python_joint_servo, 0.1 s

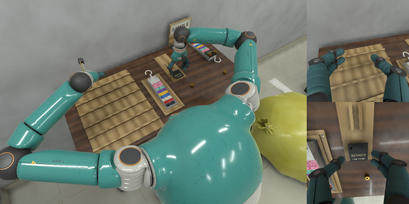R joints 88 74 -56 112 -87 96 -28, 461 -248 55, 0 -2 -100, -5 -100 2, 64, tips 0 -41 146, 12 40 147, -12 40 147. L joints 94 85 -56 127 -115 62 -33, 558 193 185, 72 -23 -65, -30 -95 0, 63, tips 0 41 146, 12 -40 147, -12 -40 146. Torso joints 428. Base. Camera -96 240 811, 49 -28 -83, -53 -85 -3
right.servo_j([1.527, 1.297, -0.971, 1.961, -1.516, 1.676, -0.496])
right.gripper.move(0.064)
right.move_thumb(0.000, -0.041, 0.146)
right.move_index(0.012, 0.040, 0.147)
right.move_middle(-0.012, 0.040, 0.147)
left.servo_j([1.646, 1.492, -0.983, 2.216, -2.007, 1.090, -0.583])
left.gripper.move(0.063)
left.move_thumb(0.000, 0.041, 0.146)
left.move_index(0.012, -0.040, 0.147)
left.move_middle(-0.012, -0.040, 0.146)
torso.move(0.428)
base.move(0.000, 0.000, 0.000)

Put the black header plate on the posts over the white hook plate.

right.servo_j([1.518, 1.295, -0.975, 1.962, -1.525, 1.668, -0.496])
right.gripper.move(0.063)
left.servo_j([1.646, 1.491, -0.984, 2.215, -2.007, 1.091, -0.583])
left.gripper.move(0.064)
